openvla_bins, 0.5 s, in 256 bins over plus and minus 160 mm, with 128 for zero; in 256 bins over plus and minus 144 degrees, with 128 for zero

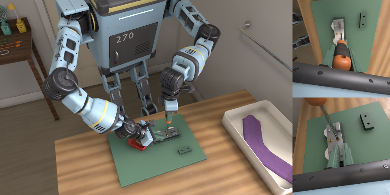R 67 184 1072, 73 27 63, 33 67 -66, 10. L 95 75 984, 1 69 73, 5 72 -69, 31. Base. Camera 942, -1 -70 -72

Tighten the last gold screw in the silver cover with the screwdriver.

128 128 128 128 128 128 0 129 126 129 128 154 156 0 128 128 128
